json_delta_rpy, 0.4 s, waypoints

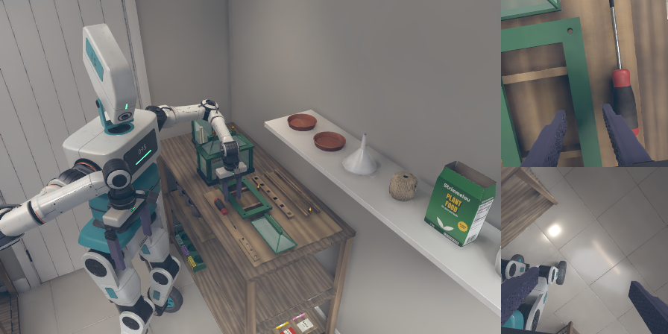R 320 -349 342, 0 0 -100, 0 -100 0, 128. L 367 295 50, 0 0 -100, -69 -72 0, 51. Base. Camera 888 -999 1159, -26 79 -56, 95 32 0

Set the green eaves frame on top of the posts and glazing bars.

{"left": {"position": {"x": 0.2, "y": -0.3, "z": -13.4}, "rotation": {"roll": 0.0, "pitch": 0.1, "yaw": 0.0}, "grip": 0.09}}
